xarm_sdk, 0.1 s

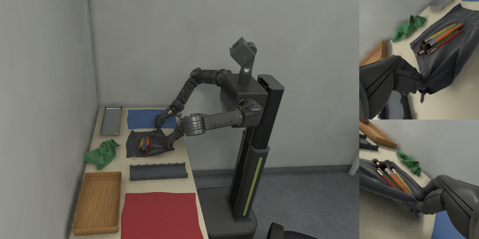R 491 -210 63, 28 20 -94, 92 21 32, 0, tips 13 35 105, 19 43 106, 4 37 105, -10 38 102, -23 40 92. L 436 9 68, -8 -7 -99, -99 -5 9, 0, tips 12 -36 105, 18 -45 106, 1 -43 106, -11 -38 102, -23 -40 92. Base. Camera 636 1297 1069, -16 -84 -52, -99 14 7
right.set_servo_cartesian([491.4, -209.6, 63.5, 161.1, -7.4, 105.2])
right.set_gripper_position(0)
right.move_thumb(12.8, 35.1, 104.6)
right.move_index(18.8, 42.7, 105.7)
right.move_middle(3.7, 37.5, 105.2)
right.move_ring(-10.5, 38.3, 101.8)
right.move_little(-22.9, 39.9, 91.6)
left.set_servo_cartesian([435.8, 8.5, 67.7, 175.1, -3.8, -86.7])
left.set_gripper_position(0)
left.move_thumb(11.8, -36.0, 105.2)
left.move_index(18.4, -45.4, 106.5)
left.move_middle(1.5, -43.3, 106.5)
left.move_ring(-10.7, -38.1, 102.4)
left.move_little(-23.3, -39.6, 92.1)
base.move(0.0, 0.0, 0.0)

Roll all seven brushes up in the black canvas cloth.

right.set_servo_cartesian([482.1, -208.8, 51.1, 156.6, -7.2, 106.8])
right.move_thumb(16.6, 64.9, 87.8)
right.move_index(15.4, 23.9, 96.7)
right.move_middle(4.9, 29.3, 100.1)
right.move_ring(-10.5, 38.1, 101.7)
left.set_servo_cartesian([423.3, 9.3, 45.1, 174.9, -3.3, -86.7])
left.move_thumb(16.3, -67.6, 88.5)
left.move_index(15.8, -25.7, 96.9)
left.move_middle(4.2, -32.8, 100.6)
left.move_ring(-10.6, -38.3, 102.3)
left.move_little(-23.2, -40.0, 92.1)
base.move(-0.1, 0.1, 0.0)
